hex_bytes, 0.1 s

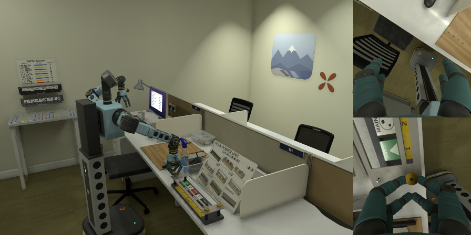R -34 822 1540, 0 100 0, -95 0 -31, 18, tips 19 -18 131, 19 16 130, -19 6 127, -19 -7 127. L -487 545 2271, 0 100 1, 83 1 -56, 112, tips 19 66 131, 19 -66 131, -19 -66 131, -19 66 131. Base. Camera 1672, -1 28 96, 100 2 0

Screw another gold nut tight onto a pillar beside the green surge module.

7FF80280A800800800F8E800800800800800800800800800800800800800800800800800800000800800800800800800800800800800800800800800800
